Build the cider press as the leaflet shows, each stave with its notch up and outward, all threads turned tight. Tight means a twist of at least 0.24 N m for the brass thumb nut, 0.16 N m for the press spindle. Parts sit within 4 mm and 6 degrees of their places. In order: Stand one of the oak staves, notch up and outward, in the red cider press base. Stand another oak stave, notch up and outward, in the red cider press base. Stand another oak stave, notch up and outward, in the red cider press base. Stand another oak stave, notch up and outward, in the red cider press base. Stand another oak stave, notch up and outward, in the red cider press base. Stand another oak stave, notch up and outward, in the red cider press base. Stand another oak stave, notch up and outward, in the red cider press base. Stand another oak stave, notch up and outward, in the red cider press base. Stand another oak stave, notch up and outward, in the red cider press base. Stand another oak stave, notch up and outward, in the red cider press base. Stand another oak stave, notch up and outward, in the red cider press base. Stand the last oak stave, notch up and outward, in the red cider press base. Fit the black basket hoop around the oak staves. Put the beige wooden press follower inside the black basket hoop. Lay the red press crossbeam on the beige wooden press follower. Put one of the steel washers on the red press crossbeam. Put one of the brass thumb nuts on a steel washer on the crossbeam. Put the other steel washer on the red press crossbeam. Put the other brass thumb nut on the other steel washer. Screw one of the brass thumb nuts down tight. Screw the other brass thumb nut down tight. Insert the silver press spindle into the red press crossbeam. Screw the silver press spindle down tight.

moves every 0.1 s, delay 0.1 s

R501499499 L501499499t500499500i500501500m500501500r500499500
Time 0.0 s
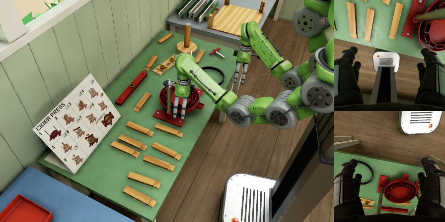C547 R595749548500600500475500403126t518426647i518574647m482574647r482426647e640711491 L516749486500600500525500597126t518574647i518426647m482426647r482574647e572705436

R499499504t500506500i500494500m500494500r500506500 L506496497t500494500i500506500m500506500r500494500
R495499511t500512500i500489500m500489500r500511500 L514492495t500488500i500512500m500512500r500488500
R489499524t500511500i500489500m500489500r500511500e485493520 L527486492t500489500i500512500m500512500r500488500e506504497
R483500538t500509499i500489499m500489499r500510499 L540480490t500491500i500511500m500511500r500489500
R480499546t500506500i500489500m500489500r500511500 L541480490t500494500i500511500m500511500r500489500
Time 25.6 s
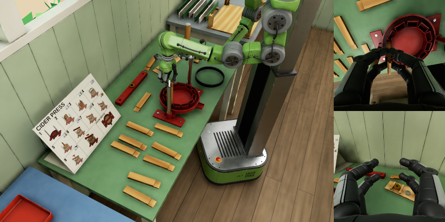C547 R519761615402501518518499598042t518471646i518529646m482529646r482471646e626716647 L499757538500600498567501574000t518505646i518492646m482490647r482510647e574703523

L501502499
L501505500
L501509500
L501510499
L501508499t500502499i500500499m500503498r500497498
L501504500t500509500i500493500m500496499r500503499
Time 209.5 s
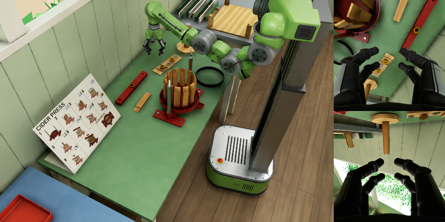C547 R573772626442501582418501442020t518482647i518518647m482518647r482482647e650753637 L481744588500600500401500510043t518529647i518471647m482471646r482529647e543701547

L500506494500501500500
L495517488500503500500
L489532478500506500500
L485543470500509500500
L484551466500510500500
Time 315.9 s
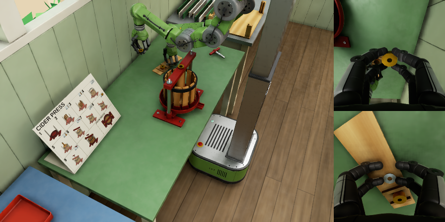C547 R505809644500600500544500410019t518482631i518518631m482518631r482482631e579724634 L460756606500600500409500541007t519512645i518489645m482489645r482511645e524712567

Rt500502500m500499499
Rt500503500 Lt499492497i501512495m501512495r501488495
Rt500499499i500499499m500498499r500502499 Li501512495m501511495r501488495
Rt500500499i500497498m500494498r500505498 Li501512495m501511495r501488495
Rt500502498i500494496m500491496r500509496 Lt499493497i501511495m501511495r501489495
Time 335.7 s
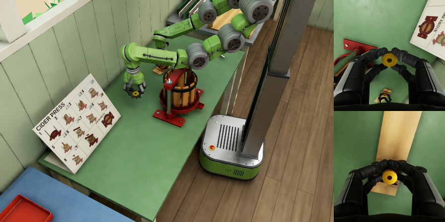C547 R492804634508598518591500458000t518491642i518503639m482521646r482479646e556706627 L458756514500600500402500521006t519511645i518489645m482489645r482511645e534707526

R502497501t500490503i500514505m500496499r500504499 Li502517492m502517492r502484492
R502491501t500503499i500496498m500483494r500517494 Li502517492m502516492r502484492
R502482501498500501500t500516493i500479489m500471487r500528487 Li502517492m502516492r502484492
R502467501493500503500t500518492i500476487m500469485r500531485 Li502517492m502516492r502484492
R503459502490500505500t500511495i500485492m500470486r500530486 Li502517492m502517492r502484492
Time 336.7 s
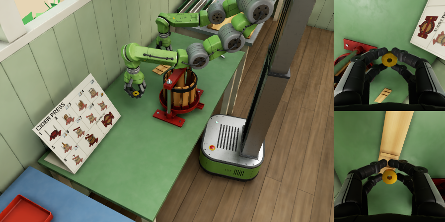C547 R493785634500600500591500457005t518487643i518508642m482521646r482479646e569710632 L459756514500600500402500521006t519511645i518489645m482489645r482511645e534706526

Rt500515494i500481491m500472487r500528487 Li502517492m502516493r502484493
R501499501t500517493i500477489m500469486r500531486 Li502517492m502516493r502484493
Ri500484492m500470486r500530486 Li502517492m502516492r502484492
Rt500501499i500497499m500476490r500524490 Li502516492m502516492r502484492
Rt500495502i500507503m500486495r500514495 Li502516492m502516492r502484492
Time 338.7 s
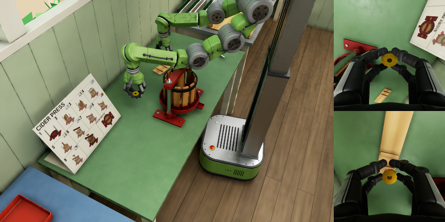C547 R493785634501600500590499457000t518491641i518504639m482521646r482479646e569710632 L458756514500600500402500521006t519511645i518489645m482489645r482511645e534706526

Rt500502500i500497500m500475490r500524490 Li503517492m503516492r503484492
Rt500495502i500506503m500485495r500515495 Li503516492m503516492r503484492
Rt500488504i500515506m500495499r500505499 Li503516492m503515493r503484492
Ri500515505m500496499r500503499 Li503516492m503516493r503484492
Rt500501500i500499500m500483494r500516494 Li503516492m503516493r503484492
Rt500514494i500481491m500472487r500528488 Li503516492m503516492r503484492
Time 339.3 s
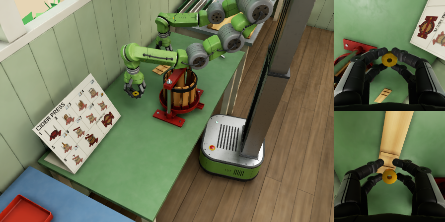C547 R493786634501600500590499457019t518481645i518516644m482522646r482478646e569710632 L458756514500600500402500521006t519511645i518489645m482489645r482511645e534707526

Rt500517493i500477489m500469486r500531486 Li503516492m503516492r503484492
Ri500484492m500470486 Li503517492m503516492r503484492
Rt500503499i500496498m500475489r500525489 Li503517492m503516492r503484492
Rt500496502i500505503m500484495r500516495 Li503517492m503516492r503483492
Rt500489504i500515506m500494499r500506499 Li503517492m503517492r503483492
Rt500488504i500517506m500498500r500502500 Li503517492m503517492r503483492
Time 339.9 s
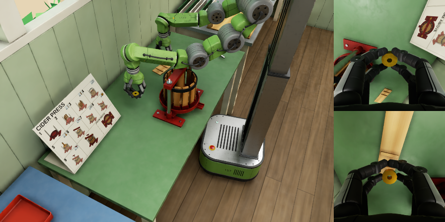C547 R493786634501600500590499457000t518489642i518505641m482521646r482479646e569710632 L458756514500600500402500521006t519511645i518489645m482489645r482511645e534707526

Rt500495501i500507502m500491497r500509497 Li503517492m503517492r503483492
Rt500509496i500488494m500478491r500522491 Li503517492m503516492r503483492 B493501500
Rt500518492i500475487m500469485r500531485 Li503517492m503516492r503483492 B482504500
R504497500500500501500i500479490 Li503517492m503516493r503483492 B468507500
R506495498t500508497i500489495r500530486 Lt498489495i503517492m503516492r503483492 B457509500
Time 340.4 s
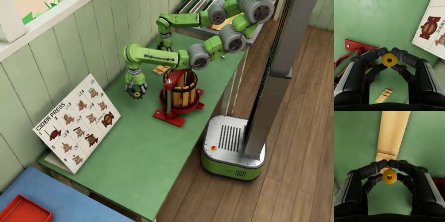C547 R496786633501600500590499457000t518491640i518503638m482521646r482479646e572710631 L461757512501600500402501521006t519511645i518489645m482489645r482511645e537707525

Rt500500501i500500501m500478492r500522492 Li503517492m503516492r503483492 B448511500
Rt500494503i500509504m500488496r500512496 Li503517492m503517492r503483492 B441512500
Rt500487505i500517507m500498500r500502500 Li503517492m503517492r503483492 B438513500
Rt500492503i500511504m500492498r500508498 Li503517492m503517492r503484492 B439513500
Rt500505497i500494497m500480492r500520492 Li503517492m503516492r503484492 B443512499
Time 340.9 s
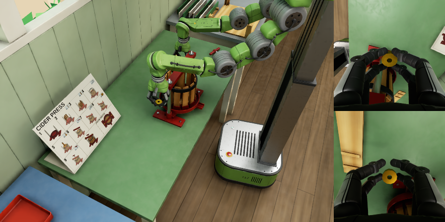C547 R525785618500600500590500457014t518483645i518513644m482522646r482478646e598710618 L491756497500600500402500521006t518511645i518489645m482489645r482511645e563707512

Rt500518492i500477488m500469485r500531485 Li503517492m503516493r503484492 B449510499
Ri500478489 Li503517492m503516492r503484492 B457508500
Rt500508497i500488494m500470486r500530486 Li503517492m503517492r503484492 B468506500
Rt500500501i500499500m500478491r500522491 Li503517492m503517492r503484492 B481504500
Rt500493502i500509504m500488496r500512496 Li503517492m503517492r503484492
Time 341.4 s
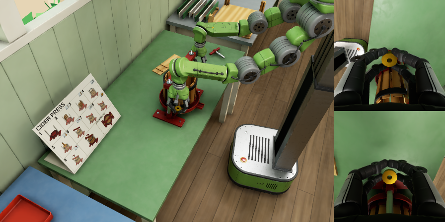C547 R547785608500600500590500457000t518492641i518503639m482521646r482479645e621710607 L512756487500600500402500521006t518511645i518489645m482489645r482511645e585706500

Rt500487504i500517506m500498500r500502500 Li503517492m503517492r503484492
Rt500489503i500514505m500496499r500504499 Li503517492m503517492r503484492
Rt500503499i500497498m500483494r500516494 Li503517492m503517492r503484492
Rt500516493i500479490m500471487r500528487 Li503517492m503517492r503484492
Rt500518493i500476489m500469486r500531486 Li503517492m503517492r503484492
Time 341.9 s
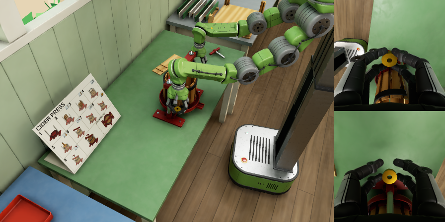C547 R545786608500600500590500457013t518484644i518513643m482521646r482479646e623710606 L511757488501600500402501521006t518511645i518489645m482489645r482511645e587706499

Ri500484493 Li503517492m503517492r503484492
Rt500502500i500497499m500476490r500525490 Li503517492m503517492r503484492
Rt500495502i500506503m500485495r500515495 Li503517492m503517492r503484492
Rt500488504i500515506m500495499r500505499 Li503517492m503517492r503484492
Rt500488504i500516506m500498500r500502500 Li503517492m503517492r503484492
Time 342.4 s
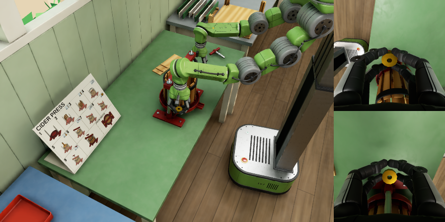C547 R546785608500600500590500457000t518489642i518505641m482521646r482479646e623710606 L512756487500600500402500521006t518511645i518489645m482489645r482511645e587706499

Rt500498500i500504501m500488496r500512496 Li503517492m503517492r503484492
Rt500512495i500485493m500476490r500524490 Li503517492m503517492r503484492
Rt500518492i500475487m500469485r500531485 Li503517492m503517492r503484492
R501491499t500514494i500480490r500530486 Li503517492m503517492r503484492
R500480499501500499500t500504498i500493497m500473488r500527488 Li503517492m503517492r503484492
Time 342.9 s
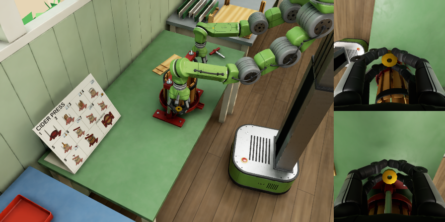C547 R547785608500600500590500457000t518492641i518503639m482521646r482479645e623710606 L512756487500600500402500521006t518511645i518489645m482489645r482511645e587707499

R499463497503500499500t500497502i500503502m500482494r500518494 Li503517492m503517492r503484492
R499448496504501498500t500491504i500513505m500492498r500508498 Li502517492m502517492r503484492
R498438494504501498500t500488504i500517506m500498499r500502499 Li502517492m502517492r502484492
R498435494504501498500t500493502i500511504m500493498r500506498 Li502517492m502517492r502484492
R498434494504501497500t500506498i500492497m500481493r500519493 Li502517492m502517492r502484492
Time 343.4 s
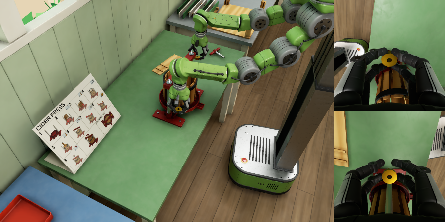C547 R545761606502600506590501456017t518482645i518515644m482522646r482478646e622703604 L512756487500600500402500521006t518511645i518489645m482489645r482511645e587706499

R497435493504501497500t500517492i500476488m500469486r500530486 Li502517492m502517492r502484492
R493444487504501497500t500516493r500531486 Li502517492m502517492r502484492
R489455478504501497500i500487493m500470486r500530486 Li502517492m502517492r502484492
R484472469504501498500t500501500i500499500m500477491r500523491 Li502517492m502517492r502484492
R481487464503501498500t500494503i500508504m500487496r500513496 Li502517492m502517492r502484492
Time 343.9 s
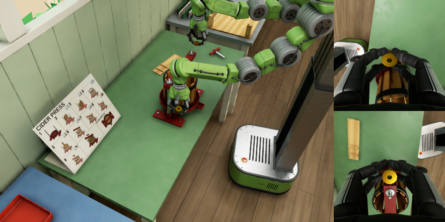C547 R541732598506599513589500454000t518492641i518503639m482521646r482479645e614685599 L512756487500600500402500521006t518511645i518489645m482489645r482511645e587706499

R484495469503501498500t500487505i500517507m500497500r500502500 Li502517492m502517492r502484492
R488497477m500498499 Li502517492m502517492r502484492
R493499485t500499500i500501500m500487495r500513496 Li502517492m502517492r502484492
R497499492500500501500t500513494i500482491m500475489r500525489 Li502517492m502517492r502484492
R500499497t500519491i500475487m500469485r500531485 Li502517492m502517492r502484492
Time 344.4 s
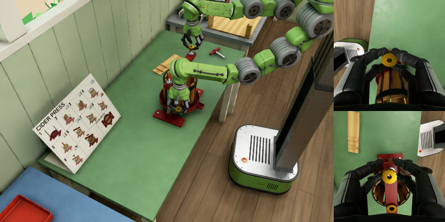C547 R533731584509598517588500453017t518482645i518515644m482521646r482478646e603677590 L512756487500600500402500521006t518511645i518489645m482489645r482511645e587707499

Rt500514494i500481491m500470486 Li502517492m502517492r502484492
Rt500504499i500494498m500473488r500527488 Li502517492m502517492r502484492
Rt500497502i500504503m500482494r500518494 Li502517492m502517492r502484492
Rt500491503i500513505m500492498r500508498 Li502517492m502517492r502484492
Rt500488504i500517506m500498500r500502500 Li502517492m502517492r502484492
Rt500494502i500509503m500492498r500508498 Li502517492m502517492r502484492
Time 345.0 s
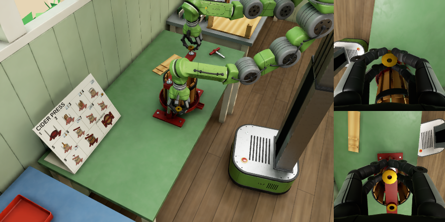C547 R533731583509598517588500453002t518488643i518506641m482521646r482479646e603677589 L512756487500600500402500521006t518511645i518489645m482489645r482511645e587707499

Rt500507497i500491496m500480492r500520492 Lt499488494i502517492m502517492r502484492
Rt500518492i500476488m500469485r500531485 Li502517492m502517492r502484492
Li502517492m502517492r502484492
Rt500508497i500488494m500470486r500530486 Li502517492m502517492r502483492
Rt500500501i500499501m500478492r500522492 Li502518491m502518491r502483492
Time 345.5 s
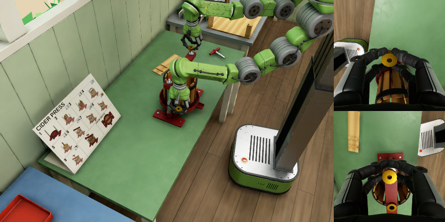C547 R533731584509598517588500453000t518492641i518503639m482521645r482479645e603677589 L512756487500600500402500521006t518511645i518489645m482489645r482511645e587707499

Rt500493503i500509504m500488496r500512496 Li502518491m502518491r502483492
Rt500487505i500517507m500498500r500502500 Li502518491m502518491r502483492
Ri500516505 Lt499487494i502518491m502518491r502482492
Rt500501499i500499499m500486495r500514495 Li502518491m502518491r502482492
Rt500515494i500481491m500473489r500526489 Li502518491m502518491r502482491
Rt500519491i500475487m500469485r500531485 Li502518491m502518491r502483491
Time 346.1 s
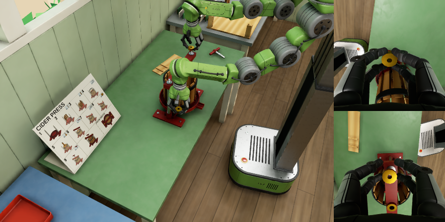C547 R533731584509598517588500453020t518481645i518517645m482522646r482478646e603677589 L512756487500600500402500521006t518511645i518489645m482489645r482511645e587707499

Rt500513495i500482492m500470486r500530486 Lt499488494i502518492m502518492r502483492
Rt500506497i500491496 Li502518492m502517492r502483492
Rt500501500i500499500m500478491r500523491 Li502518492m502518492r502483492
Rt500494502i500508504m500487496r500513496 Li502518491m502518491r502483492
Rt500487504i500517506m500498499r500503499 Li502518491m502518491r502483492
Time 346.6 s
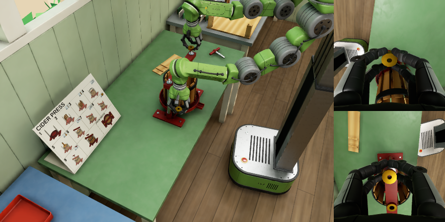C547 R533731584509598517588500453000t518491641i518503639m482520646r482479646e603677589 L512756487500600500402500521006t518511645i518489645m482489645r482511645e587707499

Rm500498500 Li502518491m502518491r502483492
R503498500501500499500t500501500i500499500m500485495r500516495 Li502518491m502518491r502483492
R503498500503500498500t500515494i500481491m500472488r500527488 Li502518491m502518491r502483492
R503498500504500498500t500518492i500475488m500469485r500531486 Li502518491m502518491r502483492
R503499500504500498500t500512494i500483491r500530486 Li502518491m502518491r502483492
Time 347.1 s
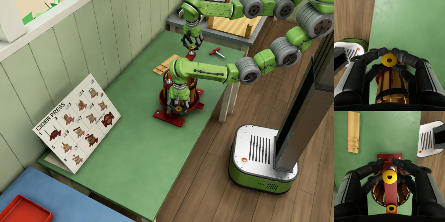C547 R533730583510598519588500453007t518487643i518510642m482521646r482479646e602676589 L512756487500600500402500521006t518511645i518489645m482489645r482511645e587707499

R503502500503500499500t500503499i500496498m500474489r500525489 Li502518491m502518491r502483492
R503504500t500496502i500505503m500484495r500516495 Li502518491m502518491r502483492
R502504501t500489504i500515506m500494499r500506499 Li502518491m502518491r502483492
R502503501t500487504i500517506m500498499r500502499 Li502518491m502518491r502483492
Rt500495501i500507502m500491497r500509497 Li502518491m502518491r502483492
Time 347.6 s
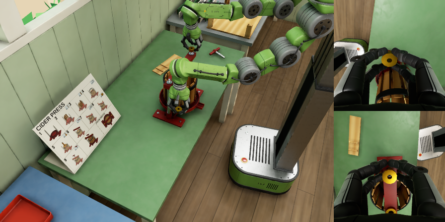C547 R533732583512596524588500453004t518488643i518508642m482521646r482479646e601675587 L512756487500600500402500521006t518511645i518489645m482489645r482511645e587707499

R502499501500500500500t500509496i500488494m500478491r500522491 Li502518491m502518491r502483492
Rt500519492i500475487m500469485r500531485 Li502518491m502518491r502483492
Rt500515494i500479490m500469486r500530486 Li502518491m502518491r502483492
Rt500508497i500489495m500470486 Li502518491m502518491r502483492
Rt500499501i500500502m500479492r500521492 Li502518491m502518491r502483492
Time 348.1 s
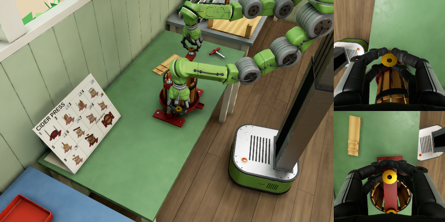C547 R533733583513596524588500453000t518492641i518503638m482521645r482479645e601676587 L512756487500600500402500521006t518511645i518489645m482489645r482511645e587707499

R503498501t500493503i500510505m500489497r500511497 Li502518491m502518491r502483492
Rt500487505i500517507m500498500r500502500 Li502518491m502518491r502483492
Ri500515505 Li502518491m502518491r502483492
Rt500502499i500497499m500484495r500516495 Li502518491m502518491r502483492
Rt500516493i500480490m500472488r500528488 Li502518491m502518491r502483492
Rt500519491i500475487m500469485r500531485 Li502518491m502518491r502483492
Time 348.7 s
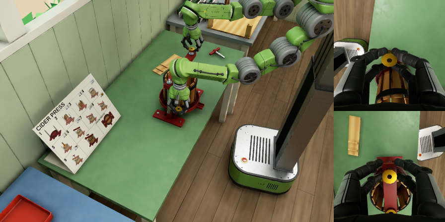C547 R533732583513596524588500453020t518481645i518517645m482522646r482478646e601676587 L512756487500600500402500521006t518511645i518489645m482489645r482511645e587707499

Rt500512494i500483491 Li502518491m502518491r502483492
Rt500502499i500496498m500475489r500525489 Li502518491m502518491r502483492
Rt500495502i500506503m500485495r500515495 Li502518491m502518491r502483492
Rt500488505i500515507m500495499r500505499 Li502518491m502518491r502483492
Rt500488504i500516506m500498499r500502499 Li502518491m502518491r502483492
Rt500497502i500505502m500490497r500510497 Li502518491m502518491r502483492
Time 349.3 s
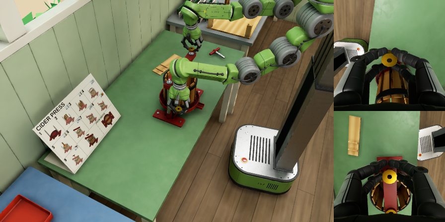C547 R533732583513596524588500453005t518487643i518508642m482521646r482479646e601676587 L512756487500600500402500521006t518511645i518489645m482489645r482511645e587707499

Rt500511496i500486494m500477491r500523491 Li502518491m502518491r502483492
Rt500518492i500475487m500469485r500531485 Li502518491m502518491r502483492
Rt500515493i500479489 Li502518491m502518491r502483492
Rt500507497i500490495m500471486r500529486 Li502518491m502518491r502483492
Rt500499500i500501501m500480492r500520492 Li502518491m502518491r502483492
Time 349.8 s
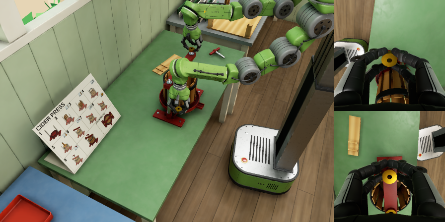C547 R533732583513596524588500453000t518492641i518503639m482521646r482479646e601676587 L512756487500600500402500521006t518511645i518489645m482489645r482511645e587707499

Rt500492503i500511505m500490497r500510497 Li502518491m502518491r502483492
Rt500487504i500517506m500498499r500502499 Li502518491m502518491r502483492
Rt500493503i500510504m500492498r500507498 Li502518491m502518491r502483492
Rt500506498i500492497m500480493r500520493 Li502518491m502518491r502483492
Rt500518492i500477488m500469485r500531485 Li502518491m502518491r502483492
Rm500470486r500531486 Li502518491m502518491r502483492
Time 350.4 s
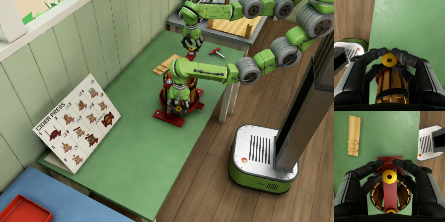C547 R533732583513596524588500453014t518483644i518514644m482521646r482479646e601676587 L512756487500600500402500521006t518511645i518489645m482489645r482511645e587707499

Rt500508496i500488494r500530486 Li502518491m502518491r502483492
Rt500502500i500497499m500476490r500524490 Li502518491m502518491r502483492
Rt500495502i500506503m500485495r500515495 Li502518491m502518491r502483492
Rt500488504i500515506m500495499r500505499 Li502518491m502519491r502483492
Rt500488504i500516506m500498500r500502500 Li502518491m502519491r502483492
Rt500498501i500504501m500488496r500512496 Li502518491m502518491r502483492
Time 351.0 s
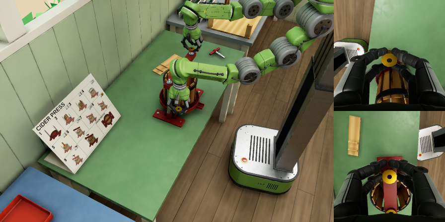C547 R533732583513596524588500453005t518487643i518508642m482521646r482479646e601676587 L512756487500600500402500521006t518511645i518489645m482489645r482511645e587707499

Rt500512495i500485493m500476490r500524490 Li502518491m502518491r502483492
Rt500518492i500475488m500469485r500531485 Li502518491m502518491r502483492
Ri500481491 Li502518491m502518491r502483492
Rt500505498i500492496m500472487r500528487 Li502518491m502519491r502483492
Rt500498501i500502501m500481493r500519493 Li502518491m502519491r502483492
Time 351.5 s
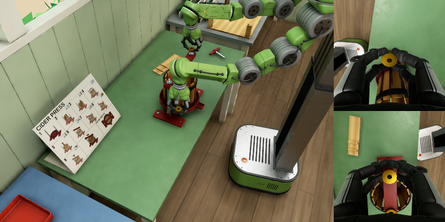C547 R533732583513596524588500453000t518492641i518503639m482521645r482479645e601676587 L512756487500600500402500521006t518511645i518489645m482489645r482511645e587707499

Rt500491504i500512505m500491498r500509498 Li502518491m502518491r502483492
Rt500487505i500517507m500498500r500502500 Li502518491m502518491r502483492
Rt500492503i500512505m500495499r500505499 Li502518491m502518491r502483492
Rt500505498i500494497m500482493r500518493 Li502518491m502519491r502483492
Rt500517492i500477488m500470486r500530486 Li502518491m502519491r502483492
Rt500517492i500477488m500469485r500531485 Li502518491m502518491r502483492
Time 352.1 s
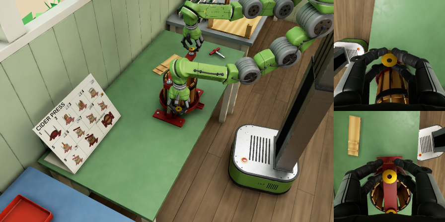C547 R533732583513596524588500453017t518482645i518515645m482521646r482479646e601676587 L512756487500600500402500521006t518511645i518489645m482489645r482511645e587707499

Rt500510496i500486493m500470486r500530486 Li502518491m502518491r502483492
Rt500501500i500498500m500476491r500524491 Li502518491m502518491r502483492
Rt500495503i500507504m500486496r500514496 Li502518491m502519491r502483492
Rt500488504i500516506m500496499r500504499 Li502518491m502519491r502483492
Rt500490503i500514505 Li502518491m502519491r502483492
Rt500502499i500497499m500482494r500518494 Li502518491m502518491r502483492
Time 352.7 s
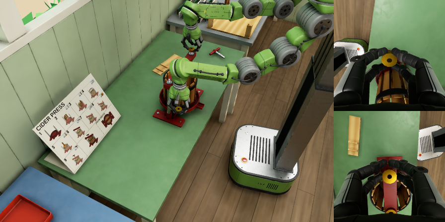C547 R533732583513596524588500453006t518487643i518509642m482521646r482479646e601676587 L512756487500600500402500521006t518511645i518489645m482489645r482511645e587707499

R502500500t500515493i500480490m500471487r500529487 L501497501500496500500i502518491m502518491r502483492
R502501500t500517493i500477489m500469486r500531486 L500495501500490500500i502518491m502518491r502483492
R502502501i500485493 L498491501500479500500i502518491m502519491r502483492
R502503501t500503499i500495498m500474488r500527488 L496486502499467501500i502518491m502519491r502483492
R502503501t500501499i500498499m500477490r500524490 L494483503499459501500i502518491m502519491r502483492
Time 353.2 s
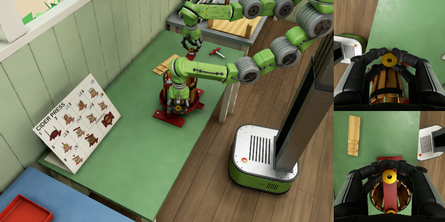C547 R533733583513596524588500453000t518492641i518503639m482521646r482479646e601676587 L511755487500600500400500505006t518511645i518489645m482489645r482511645e586706499

Rt500492503i500510504m500489496r500511496 L493482505500455500500i502518491m502518491r502483492
R503498501t500482505i500523507m500503500r500497500 L494482506500453500500i502518491m502518491r502483492
R503495501t500480505i500526507m500508501r500492501 L494482506500452500500i502518491m502518491r502483492
R503491501499498500500m500509501r500491501 L495483508500452500500i502518491m502519491r502483492
R502484501499495499500r500493500 L495484510500452500500i502518491m502519491r502483492
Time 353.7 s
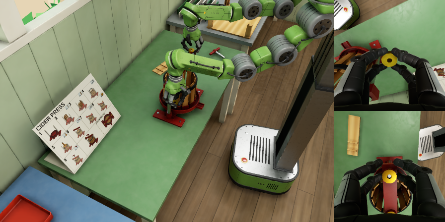C547 R533734583513596524588500453029t518476646i518521646m482523646r482476646e601676587 L507746489500600500429500430006t518511645i518489645m482489645r482511645e582702500

R502483500497487498500t500503499i500495499m500495499r500505499 L495485511499452501500i502518491m502519491r502483492
R501486499494476497500t500512497i500482495m500482495r500518495 L495485512500452501500i502518491m502519491r502483492
R501493499491466495500t500504500i500496500m500496500r500504500e502500504 L496486514500452501500i502518491m502518491r502483492e494494502
R501497499490459495500t500505499i500493498m500492498r500507498 L497486515500452501500i502518491m502518491r502483492
R501500499490455496500t500497502i500507502m500507502r500494502 L497488517500453500500i502518491m502518491r502483492
